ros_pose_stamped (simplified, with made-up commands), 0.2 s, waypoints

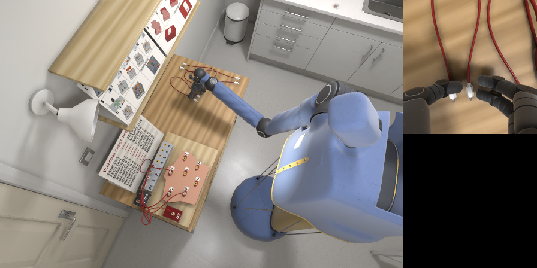R 776 -440 837, 10 -3 -99, -46 -89 -2, 26, tips 0 -25 159, 15 24 160, -15 24 160. Base. Camera 389 439 2438, 14 -35 -93, -93 -37 0
pose: {position: {x: 0.7758, y: -0.4398, z: 0.8373}, orientation: {x: 0.970, y: -0.236, z: 0.051, w: 0.003}}
gripper: {position: 0.0262}
thumb: {thumb_x: 0.0000, thumb_y: -0.0251, thumb_z: 0.1587}
index: {index_x: 0.0152, index_y: 0.0236, index_z: 0.1602}
middle: {middle_x: -0.0152, middle_y: 0.0236, middle_z: 0.1605}
base: {forward: 0.0000, left: 0.0000, turn_left: 0.000}

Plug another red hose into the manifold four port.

pose: {position: {x: 0.7763, y: -0.4398, z: 0.8326}, orientation: {x: 0.970, y: -0.237, z: 0.051, w: 0.003}}
gripper: {position: 0.0266}
thumb: {thumb_x: 0.0000, thumb_y: -0.0250, thumb_z: 0.1587}
index: {index_x: 0.0152, index_y: 0.0238, index_z: 0.1604}
middle: {middle_x: -0.0152, middle_y: 0.0241, middle_z: 0.1604}
base: {forward: 0.0000, left: 0.0001, turn_left: 0.000}
